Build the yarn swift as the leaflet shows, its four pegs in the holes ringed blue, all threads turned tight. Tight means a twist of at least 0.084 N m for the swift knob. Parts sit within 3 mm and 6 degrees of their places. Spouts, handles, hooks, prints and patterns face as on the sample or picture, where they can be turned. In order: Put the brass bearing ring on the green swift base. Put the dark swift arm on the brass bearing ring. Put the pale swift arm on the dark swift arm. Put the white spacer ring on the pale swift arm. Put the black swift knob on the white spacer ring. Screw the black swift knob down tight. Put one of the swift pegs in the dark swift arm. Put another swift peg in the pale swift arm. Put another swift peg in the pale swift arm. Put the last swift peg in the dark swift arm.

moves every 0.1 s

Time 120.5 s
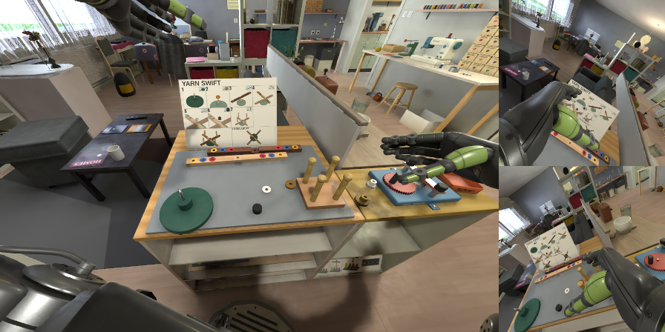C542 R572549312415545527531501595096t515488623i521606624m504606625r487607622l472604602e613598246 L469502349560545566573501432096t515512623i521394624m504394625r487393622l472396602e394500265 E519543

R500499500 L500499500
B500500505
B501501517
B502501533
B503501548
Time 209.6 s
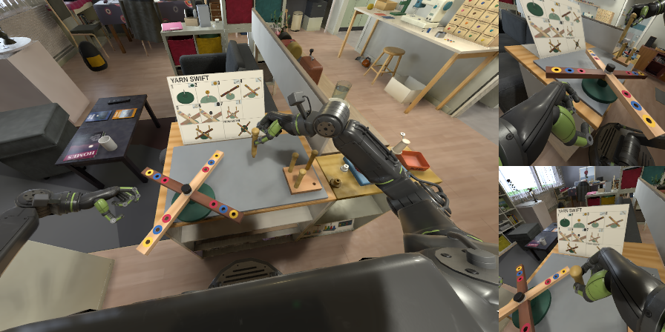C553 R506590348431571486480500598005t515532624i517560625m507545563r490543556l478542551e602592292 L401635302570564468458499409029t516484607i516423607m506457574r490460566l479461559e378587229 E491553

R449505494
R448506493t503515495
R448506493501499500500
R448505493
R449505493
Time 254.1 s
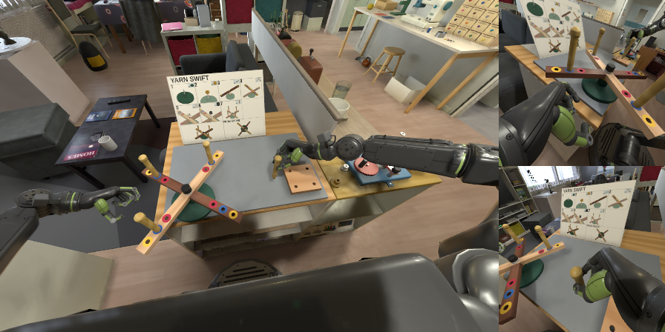C553 R524612339436572474462499592006t515530624i516558625m507545563r490542556l478541551e623553287 L401635302570564468458499409029t516484607i516423607m506457574r490460566l479461559e378587229 E491553

R457489469499487500500i503484494r500502499
R457489468499487500500
R458489469500487500500
R457488469500487501500
R457489469500487500500e472497529
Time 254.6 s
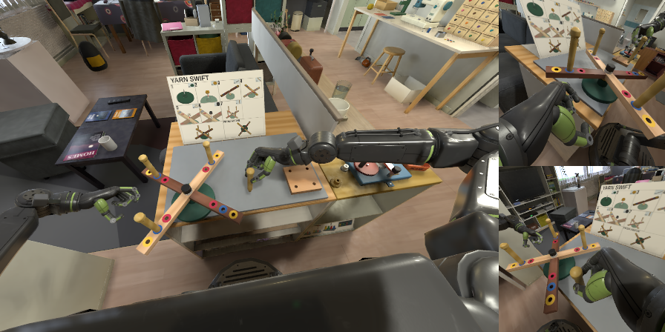C553 R502607323443572460442500582006t515531624i516558625m507545563r490543556l478541551e612553300 L401635302570564468458499409029t516484607i516423607m506457574r490460566l479461559e378587229 E491553

R459489469500488500500e467495529
R461490472500489500500
R468494476499490500500
R478500482499493501500
R488503489500496501500
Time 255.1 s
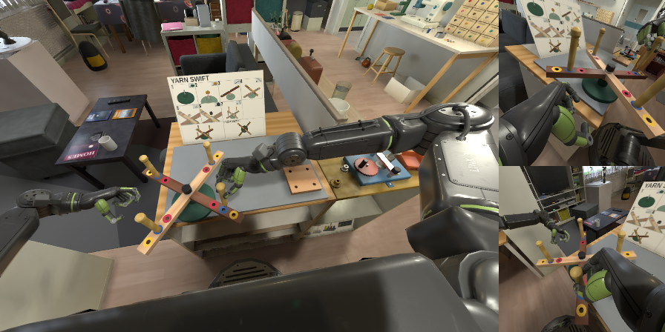C553 R482603308454572448426501567006t515531624i516558625m507545563r490543556l478541551e596553313 L401636302570564468458499409029t516484607i516423607m506457574r490460566l479461559e378587229 E491553

R496502495
hold
Rt503516495
hold
hold
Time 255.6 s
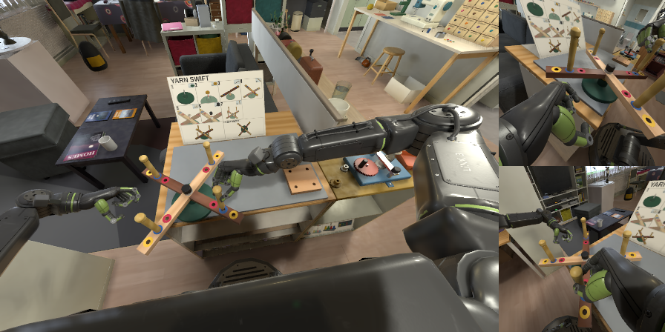C553 R480604306455572447425501566006t515531624i516558625m507545563r490543556l478541551e595554314 L401636302570564468458499409029t516484607i516423607m506457574r490460566l479461559e378587229 E491553

hold
R502499500
hold
hold
hold
R502502499501500500500
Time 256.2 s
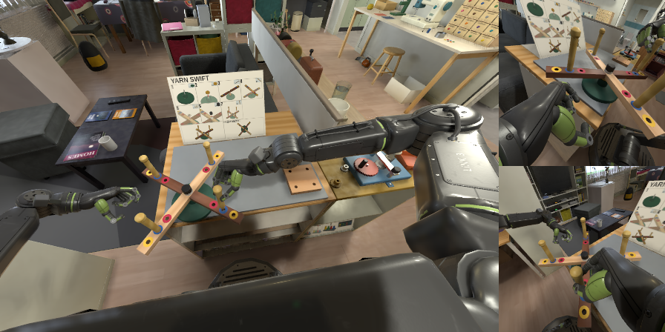C553 R480604306454572447425501566006t516531624i516558625m507545563r490543556l478541551e595554313 L401636302570564468458499409029t516484607i516423607m506457574r490460566l479461559e378587229 E491553

R502505498
R501507498
R501506499
R501506499
R501505499
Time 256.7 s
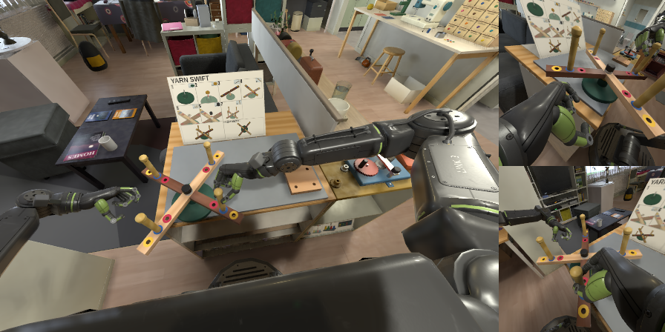C553 R480608306455572447425501566006t516531624i516558625m507545563r490543556l478541551e595556313 L401636302570564468458499409029t516484607i516423607m506457574r490460566l479461559e378587229 E491553

R501505499
R501504499
R502503499
hold
hold
hold
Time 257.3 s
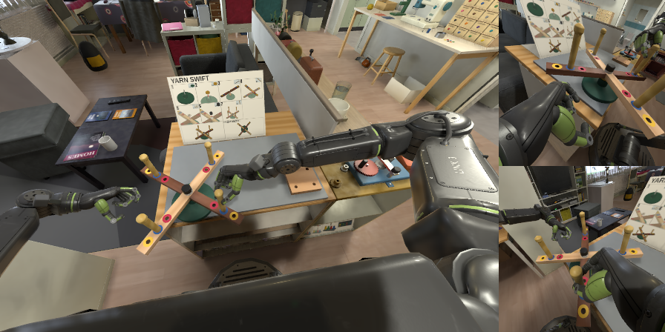C553 R480610306454572448425500566006t516531624i517558625m507545563r490543556l478541551e595557313 L401636302570564468458499409029t516484607i516423607m506457574r490460566l479461559e378587229 E491553

R501501499t503526490i504474488m500500501r500500501l500500501
R501502499t505538481i508463478
R503503498502500502500t505539480i508462477
R505505496504500504500t505539480r500500499
R506506496504500505500m500500499l500500499
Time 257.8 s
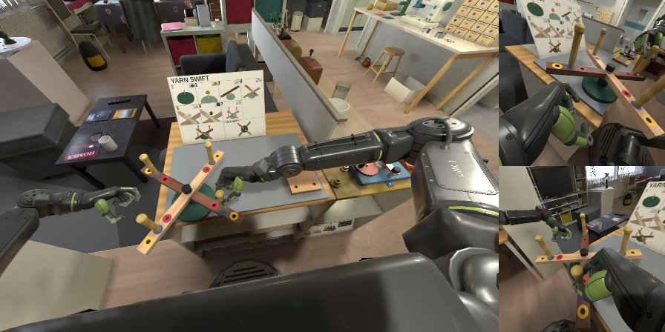C553 R481611305451572450425495566004t517532623i516558625m507545564r490543556l478541552e596560312 L401636302570564468458499409029t516484607i516423607m506457574r490460566l479461559e378587229 E491553

R505507496504500504500i509461476
R504508497
R502510498501500501500
R501511499
R501510500
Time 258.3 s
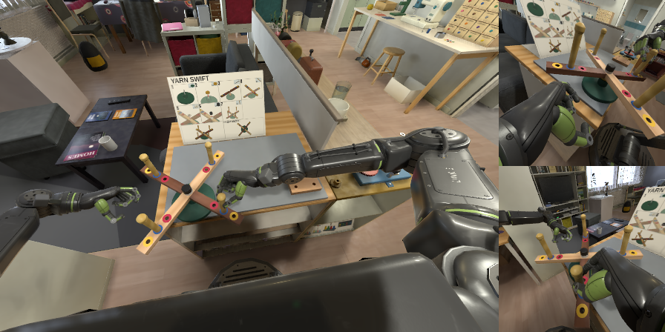C553 R481614305448571452425489565004t518532623i516558625m507545563r490543556l478541551e598565310 L401636303570564468458499409029t516484607i516423607m506457574r490460566l479461559e378587229 E491553

R502507499
hold
Rt502538481
hold
R502505499499500498500t501529487i506469484
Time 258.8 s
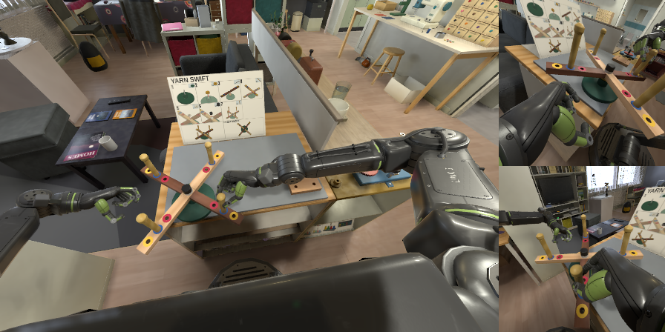C553 R481614305448571452425489565004t518532623i516558625m507545563r490543556l478541551e598565310 L401636303570564468458499409029t516484607i516423607m506457574r490460566l479461559e378587229 E491553

R500499501496500494500t500511497i502489496
R498493502493500491500t500499500i500501500e486473514
R498492501495500493500t500498500i499503500
R501494501t501496500i499505500
R508494505t500485500i499518500m500499505r500498504l501499504
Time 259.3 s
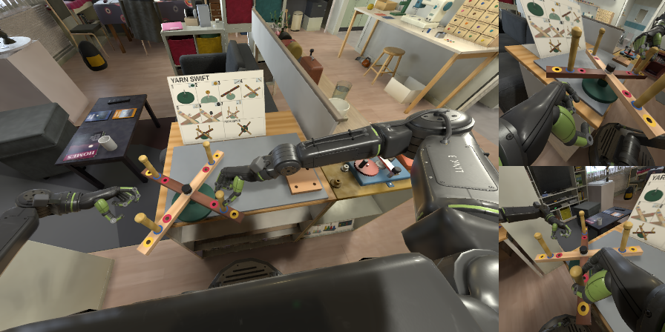C553 R481611306455572447425501566011t518528624i515563625m507545563r490543556l478541551e595556313 L401636302570564468458499409029t516484607i516423607m506457574r490460566l479461559e379587229 E491553

R516490511t499478500i500529499m500499504l500499503
R525483512500500501500t498483500i500520499m500499508r500498507l501498506
R533478509t498492500i500508500m499500506l500499503
R537475504500500501500m499500506r500500504l500500503
R537474499r500500502l500500502
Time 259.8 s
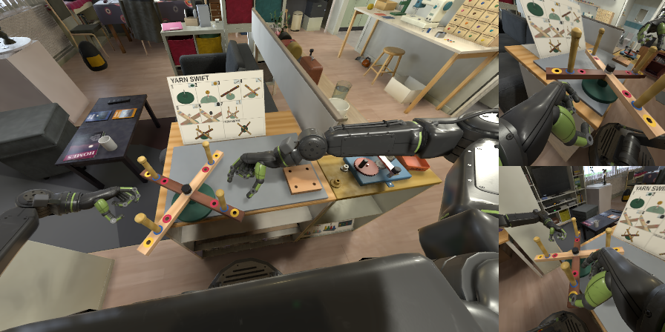C553 R497601311453572448425500566040t515509624i515585626m506544573r490541564l478540557e608551304 L401636302570564468458499409029t516484607i516423607m506457574r490460566l479461559e378587228 E491553

R534476497i500499500m500500502r500500502
R531479497r500500502
R525482498500499501500l501500501
R518487499l501500501
R510493499
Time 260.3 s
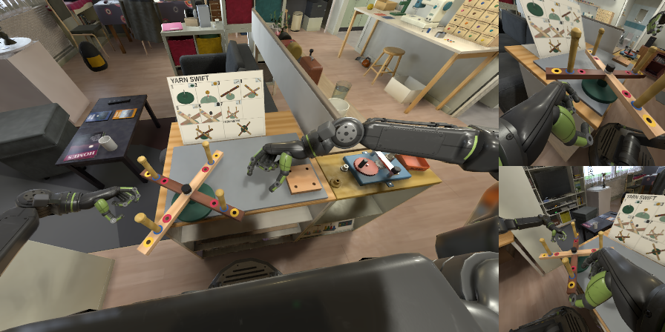C553 R510591311453571448425499566040t515509624i515584625m506544574r490541566l479539559e620550291 L401636303570564468458499409029t516484607i516423607m506457574r490460566l479461559e378587229 E491553

R503498499500500500500
hold
hold
hold
R501499499
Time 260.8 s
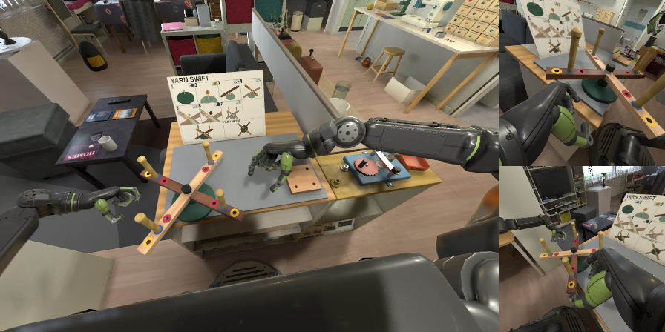C553 R510591311453571448425499566040t515509624i515584625m506544574r490541566l479539559e621550290 L401636302570564468458499409029t516484607i516423607m506457574r490460566l479461559e378587229 E491553

hold
hold
hold
hold
hold
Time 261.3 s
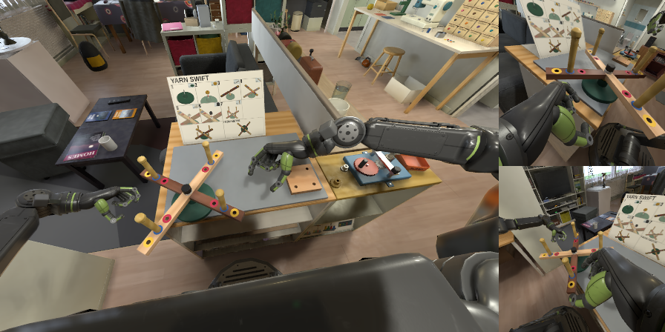C553 R510591311453571448425499566040t515509624i515584625m506544574r490541566l479539559e621550290 L401636302570564468458499409029t516484607i516423607m506457574r490460566l479461559e378587229 E491553

done
